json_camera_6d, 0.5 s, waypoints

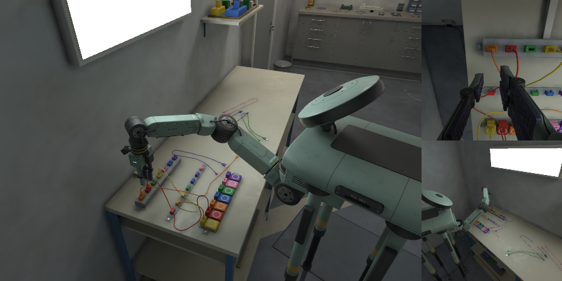R -267 157 1160, 1 82 57, 38 -53 76, 27. Base. Camera 1810, -1 -82 -57
{"arm": {"position": [-0.267, 0.157, 1.160], "rotation": [-0.927, -0.210, 0.311, 0.375, -0.532, 0.759], "gripper": 0.027}, "base": [0.000, 0.000, 0.000]}

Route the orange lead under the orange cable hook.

{"arm": {"position": [-0.201, 0.171, 1.178], "rotation": [-0.999, 0.028, -0.029, -0.040, -0.577, 0.816], "gripper": 0.027}, "base": [0.000, 0.000, 0.000]}
